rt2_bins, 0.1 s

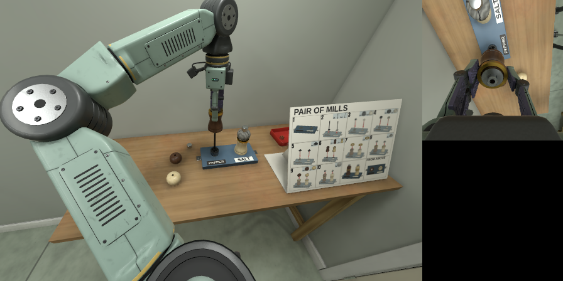R 663 -98 1092, 0 0 -100, -96 29 0, 49. Base. Head -9 41. Camera 239 -13 1339, 74 -12 -66, -16 -99 0

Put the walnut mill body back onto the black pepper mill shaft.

0 128 128 124 128 128 128 181 128 128 128 128 128
